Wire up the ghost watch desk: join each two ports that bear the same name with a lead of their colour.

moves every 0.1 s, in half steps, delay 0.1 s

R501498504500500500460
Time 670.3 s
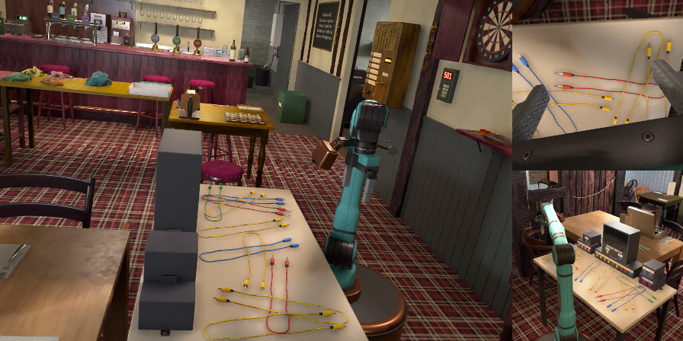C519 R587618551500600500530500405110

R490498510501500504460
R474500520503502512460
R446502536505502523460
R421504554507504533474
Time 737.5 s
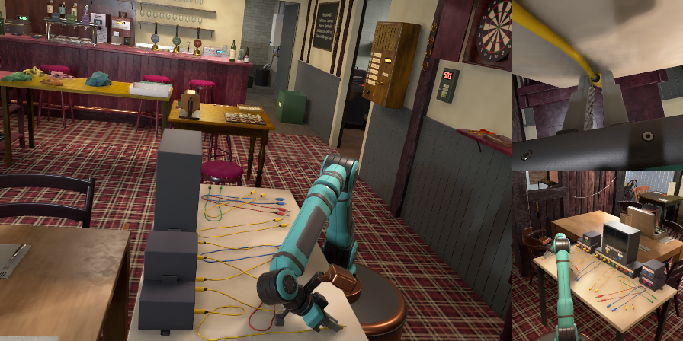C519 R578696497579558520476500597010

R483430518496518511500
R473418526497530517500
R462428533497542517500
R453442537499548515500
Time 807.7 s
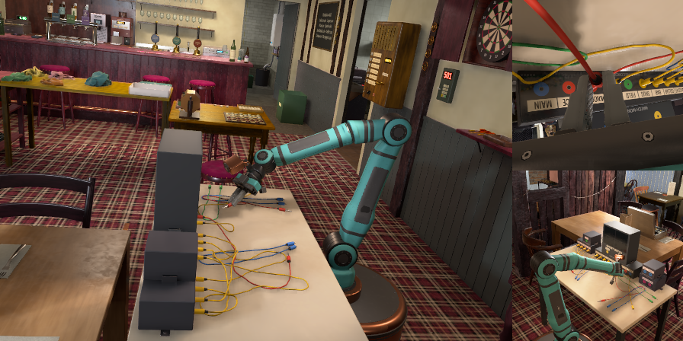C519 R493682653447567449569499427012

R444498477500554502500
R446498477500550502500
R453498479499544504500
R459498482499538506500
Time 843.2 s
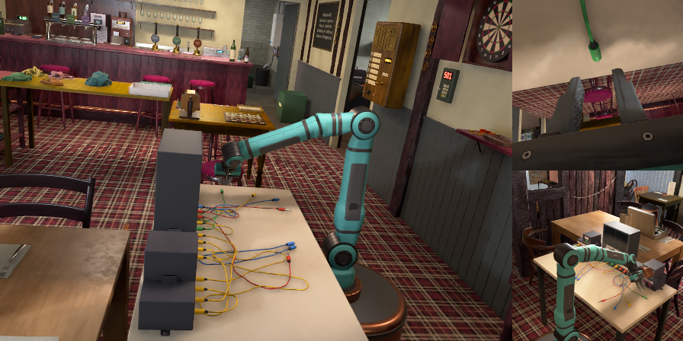C519 R483684716487578562402500480031

R497546533536508507500
R497550531536506507500
R499550525530506506500
R499544515523504503500
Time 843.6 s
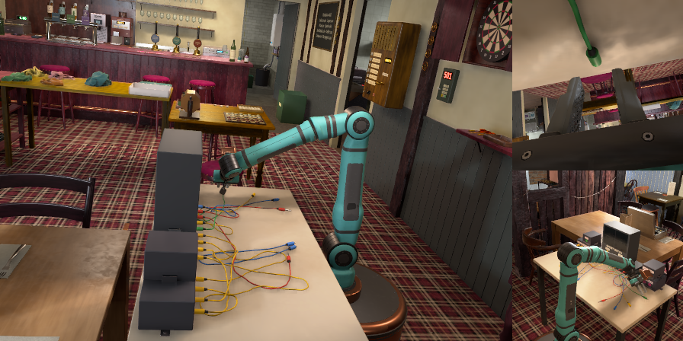C519 R482690721487566574401500483031

R501530506
R500518502
hold
hold
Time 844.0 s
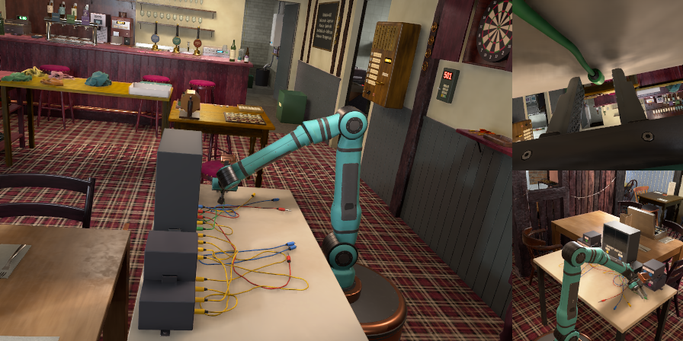C519 R481696722488558580401500485031

hold
hold
R502498500500500500469
hold
hold
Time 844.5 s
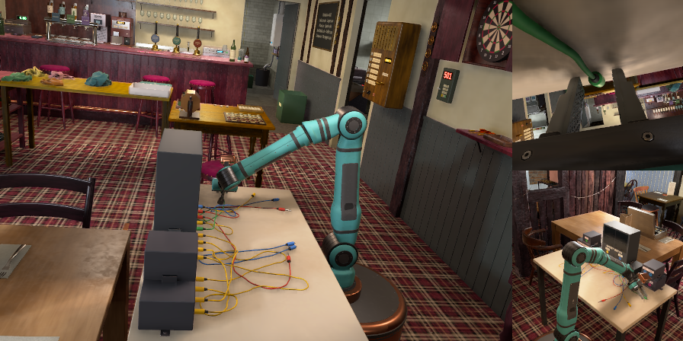C519 R481696722488558581401500485020

hold
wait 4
R502488508492500500500
R500478520485500499500
R497466552475500497500
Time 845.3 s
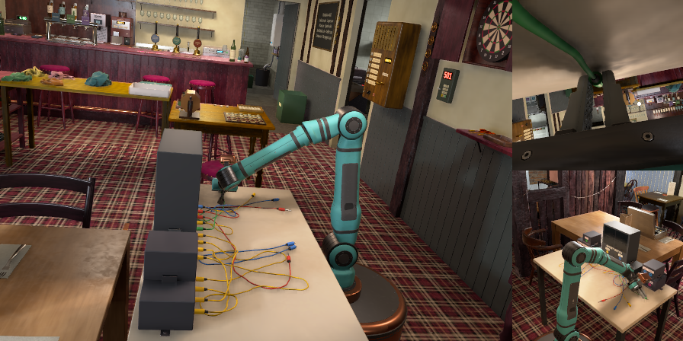C519 R481696723488559580401501485012

R494460585471500496500
R493466618475500497500
R491474641
R491482651
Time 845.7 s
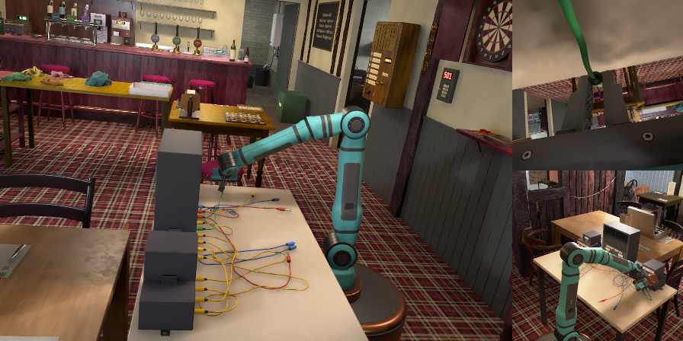C519 R480691735490570571401500485012

R492482645498498500500
R495468593500494500500
R501452524502488500500
R503446446504482501500
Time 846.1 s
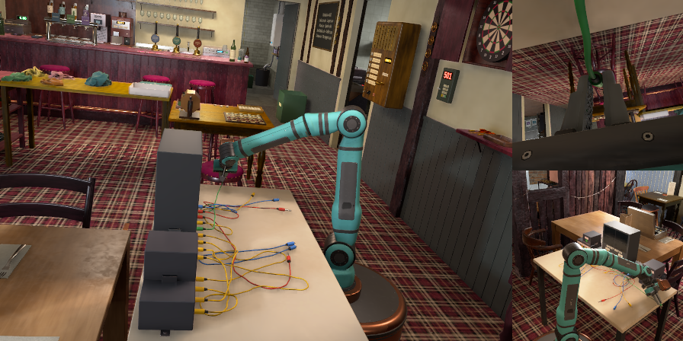C519 R479688755489572569401500484012

R508450392504476501500
R509464361502472502500
R508474347500470502500
R509480341500470500500
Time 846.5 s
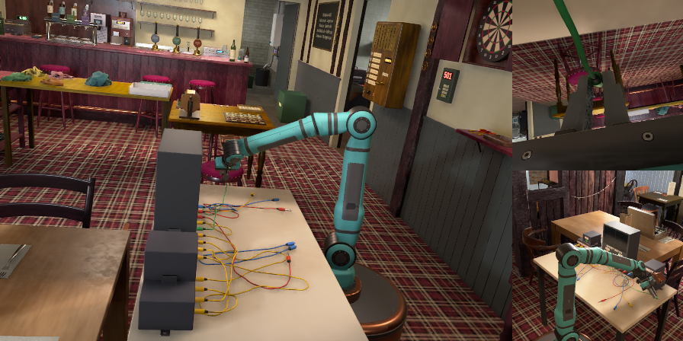C519 R479681740480570569404500472012

R508484339500470500500
R510486338500470500500
R510488338500470500500
R510486338500470500500
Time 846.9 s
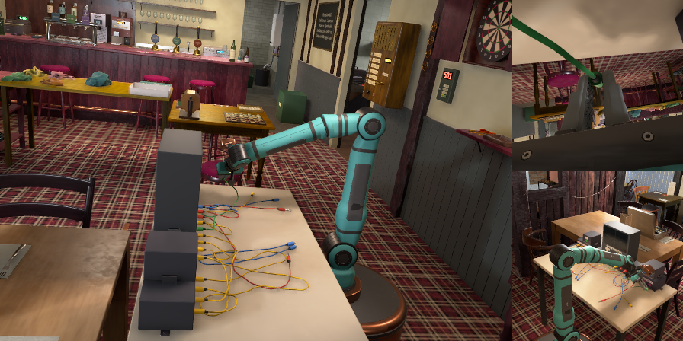C519 R480679717470570565409500458012

R508486337498470500500
R508486337498470500500
R510486336498470500500
R510488336500470500500
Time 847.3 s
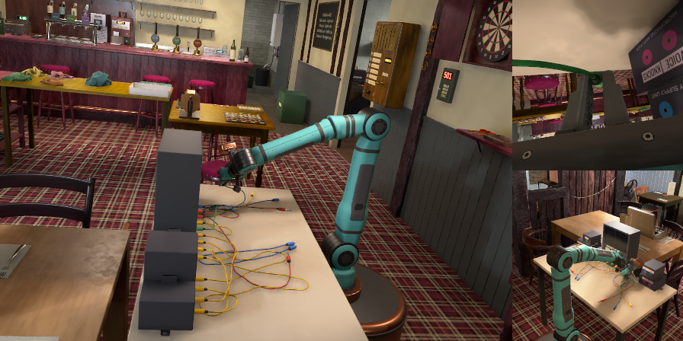C519 R481677693460569560417500444012

R510488336500470500500
R510488336500470500500
R508486337498470500500
R510486334498470500500
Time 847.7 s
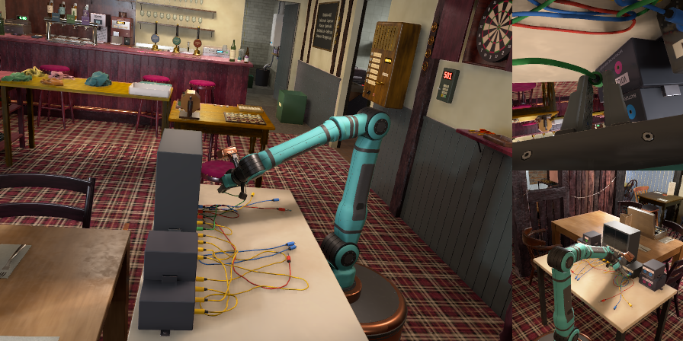C519 R482675668451569554426501432012

R510486334498470502500
R510488334500470502500
R510486334500470502500
R508488335500470500500
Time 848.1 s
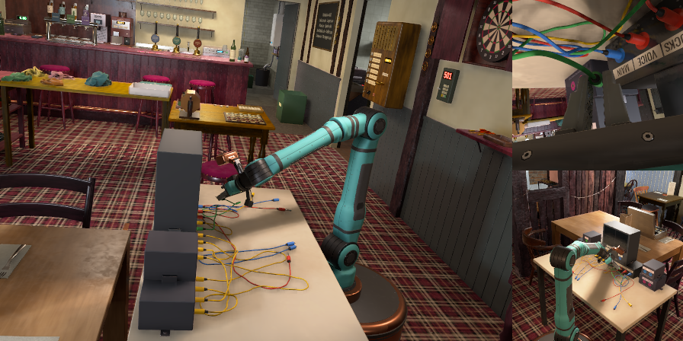C519 R484673644443568546437500422012

R508488337498468500500
R510486336498468500500
R510486336498468500500
R510486334498470500500
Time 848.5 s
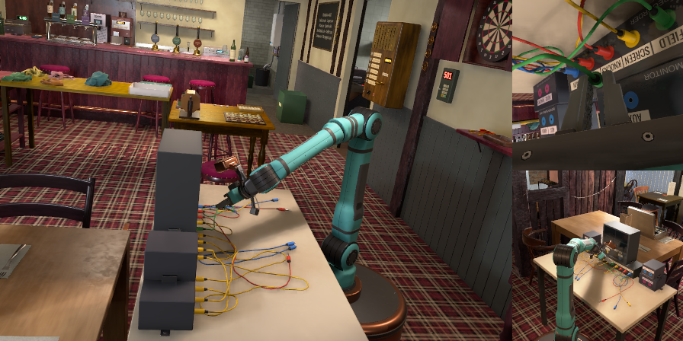C519 R485672620437568537450501413012

R510486334500470500500
R510488334500470500500
R510486334500470502500
R510486336498470502500
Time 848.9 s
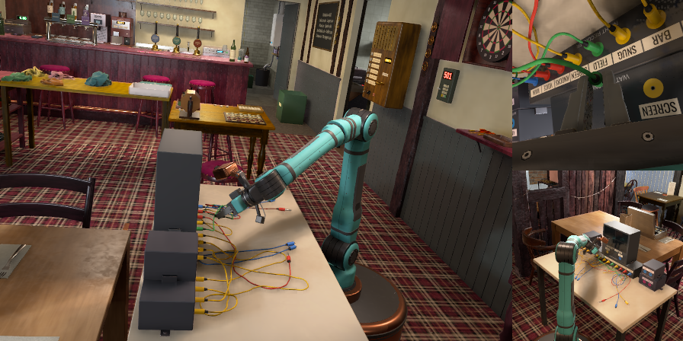C519 R486670595432568527464501407012

R509486343498470502500
R508490384498478500500
R506494431498486500500
R502494473
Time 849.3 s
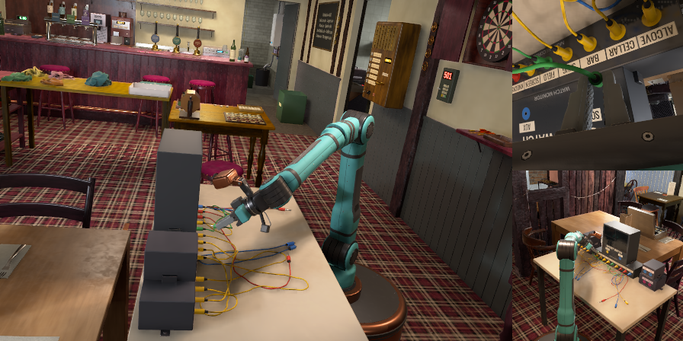C519 R487668573428567517477501403012

hold
hold
hold
hold
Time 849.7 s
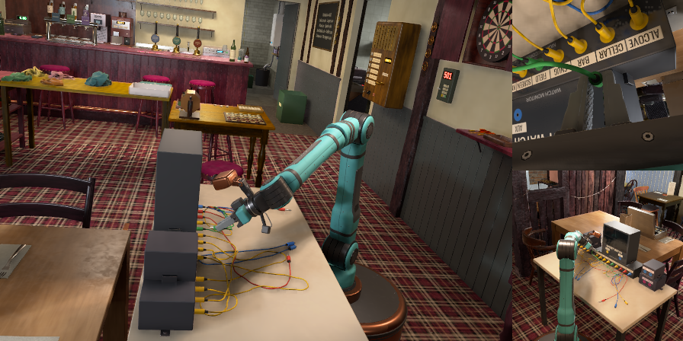C519 R487668571428567515479500402012

hold
hold
R501496504
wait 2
R503492456500492500500
R505490407500482500500
R508486363500474500500
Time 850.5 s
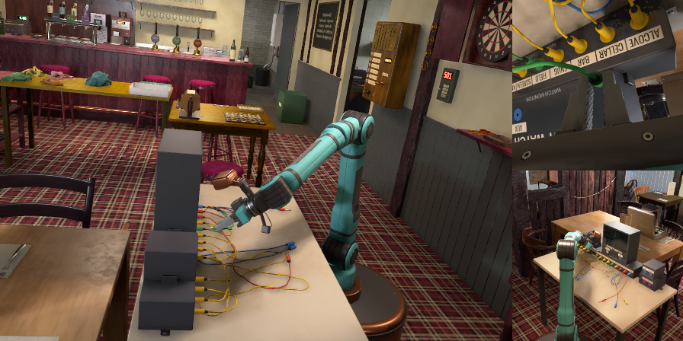C519 R487668570428567515480500402012

R508488345500470502500
R509486341498470502500
R506486339497470507500
R501492342498470511500
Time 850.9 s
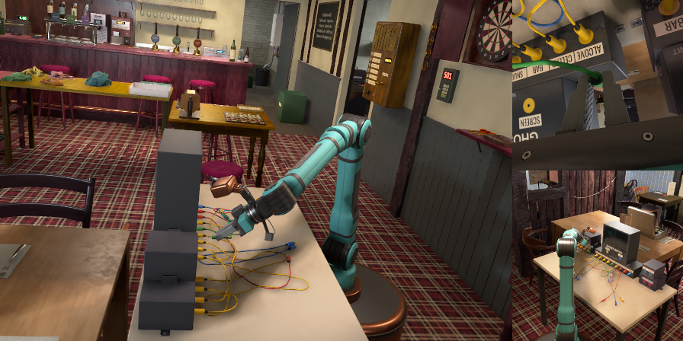C519 R488666549426567506493501400012

R494496350497472517500
R490502375498476519500
R486504407497482517500
R490504443
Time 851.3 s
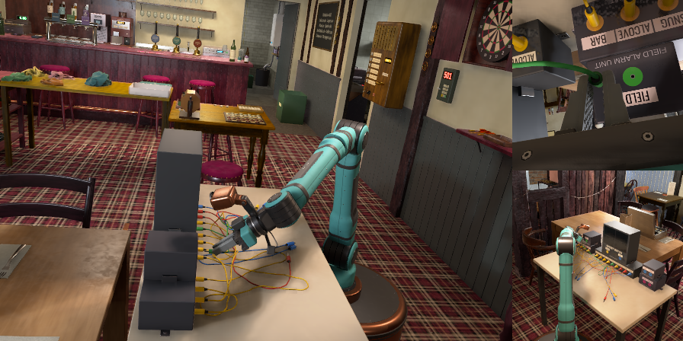C519 R487666526422562495507501400012

R494500473497494507500
hold
hold
hold
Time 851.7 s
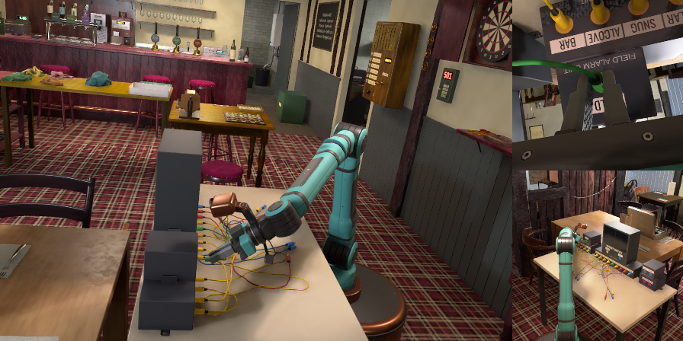C519 R486667519419558490512500401012

hold
hold
R496496501
R490496500
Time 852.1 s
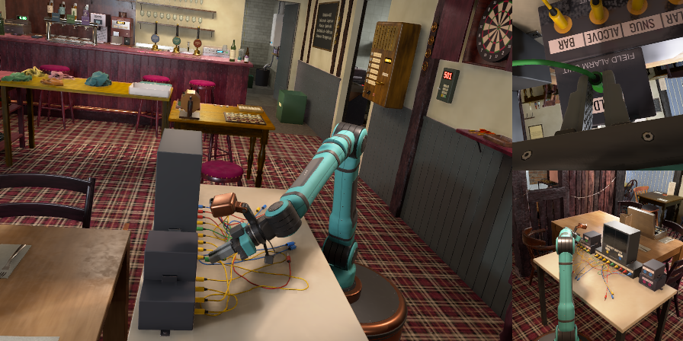C519 R486667518419558490512500401012

R485496499
R482498500
R480496500
R480496500498498502500
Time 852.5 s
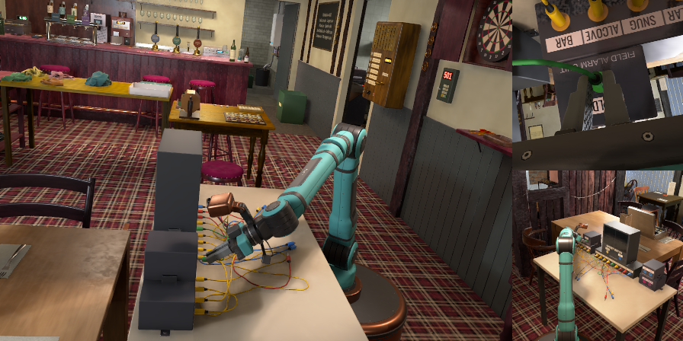C519 R483667518419558490512500401012

hold
R490496500
R496496501500500502500
hold
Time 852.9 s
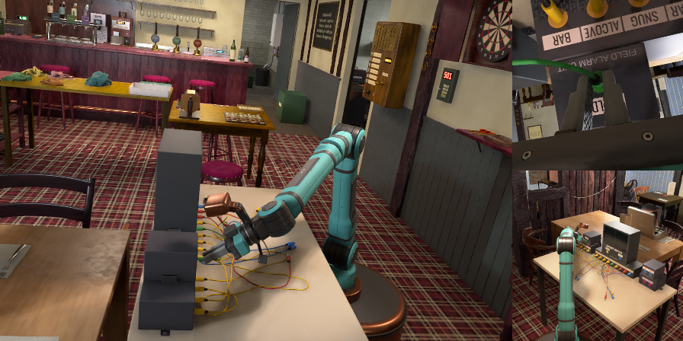C519 R481667518419558489513500401012

R498496500
hold
R496496501498500502500
R490496500499502504500
R484496499499502506500
R482496500499502506500
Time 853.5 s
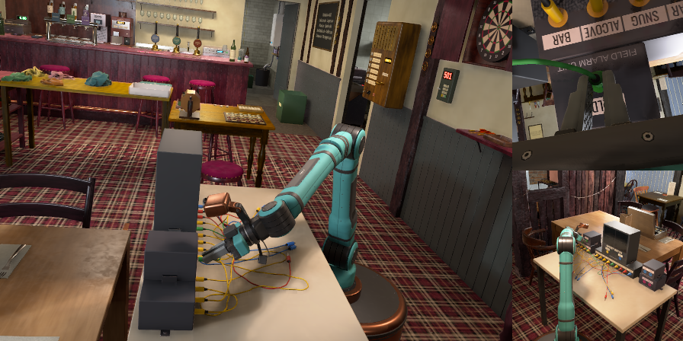C519 R481667518419558490512500401012

R484496499499502506500
R488496501
hold
hold
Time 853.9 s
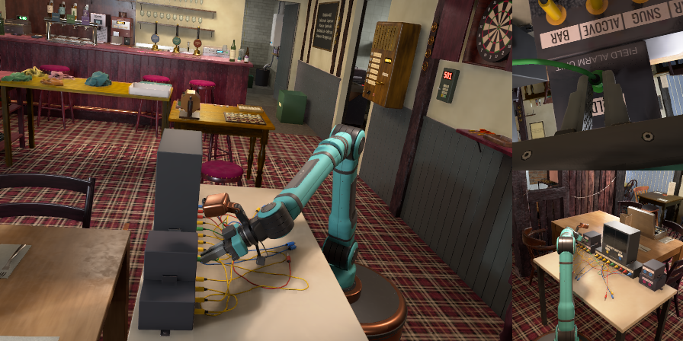C519 R480667518418557491511501401012

hold
R498496502498500502500
R505496503500500500500
R507496503
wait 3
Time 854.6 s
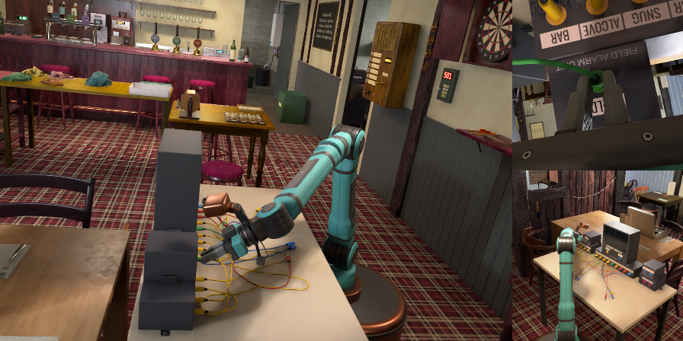C519 R480667518418557491511501401012

R503496503500500500519
R501496504
hold
R503494503
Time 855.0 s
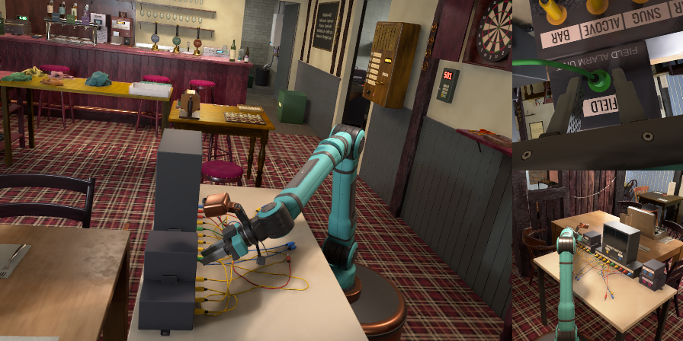C519 R480667518418557491512501401031

R514480507500504498500
R530464514501508494500
R549454528501518487500
R562454542500528480500
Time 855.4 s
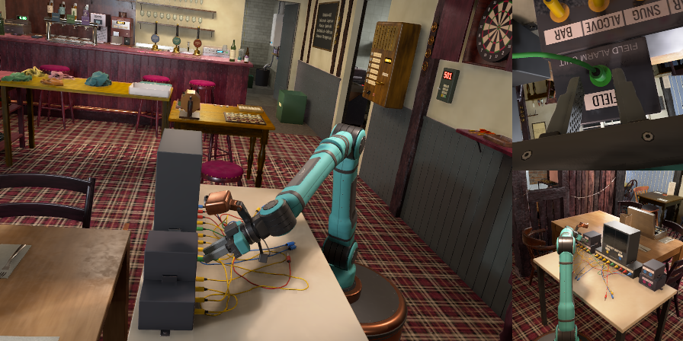C519 R482664519419558493510501400031

R571470556499538478500
R578486567500546480500
R583506572499550484500
R587518573499554488500
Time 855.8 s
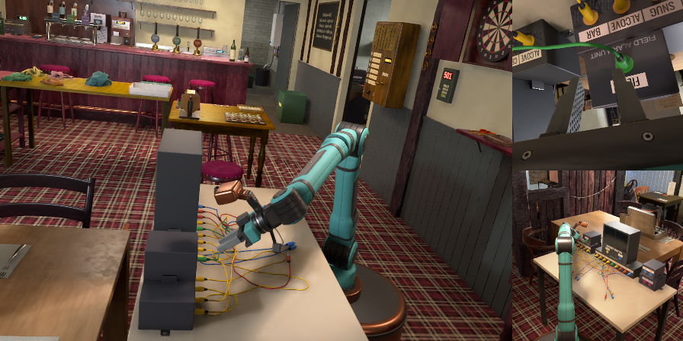C519 R491660525424565504494500400031

R588526577498554490500
R589530579498556492500
R591532579498556492500
R590534577498556492500
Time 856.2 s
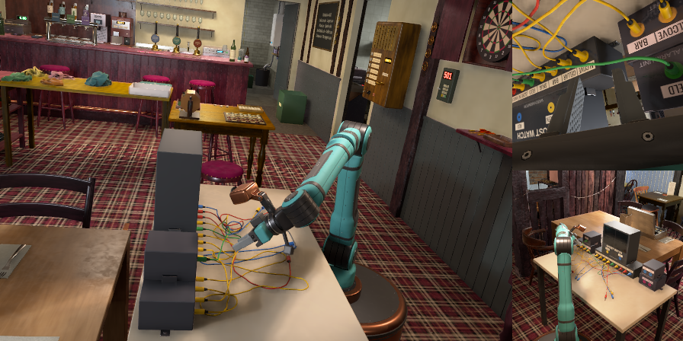C519 R505664537433570525464500407031

R590536577498556492500
R590534577496556493500
R592534578496556493500
R592534578494556493500
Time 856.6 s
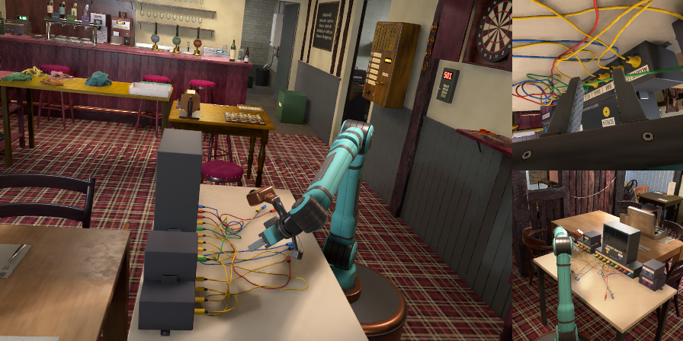C519 R519670548445573541440500420031

R592534578495554495500
R590534577495554495500
R592534576495556495500
R592534576495556495500
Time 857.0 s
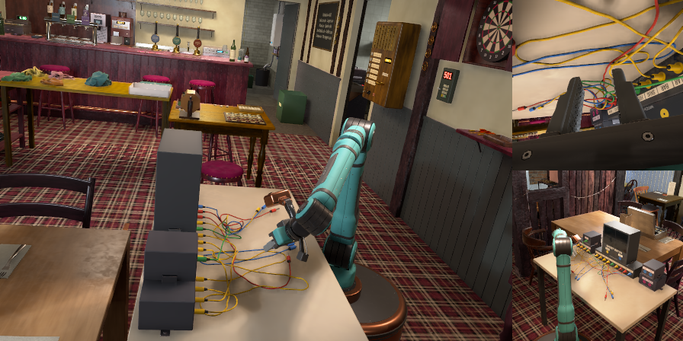C519 R530674558458575551422499437031

R592534576495556495500
R587532571495552495500
R575526562495544497500
R560520551495536497500
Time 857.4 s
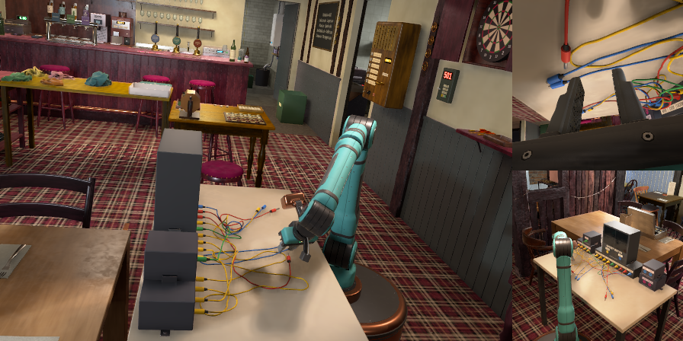C519 R545680570477578559407500464031

R538514533498524498500
hold
R510502508
hold
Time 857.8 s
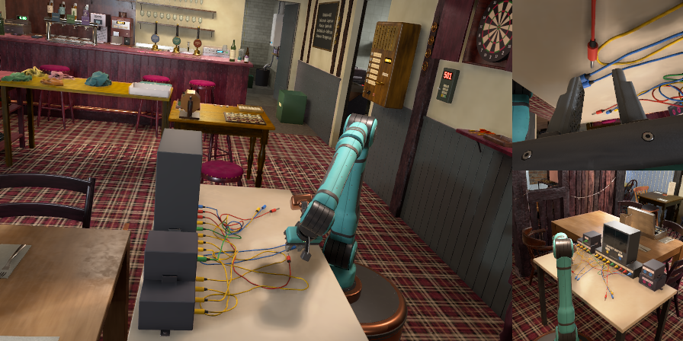C519 R551683575485579560403500476031

R503498503
hold
R501498504
R500504508504500501500
R499512515511500504500
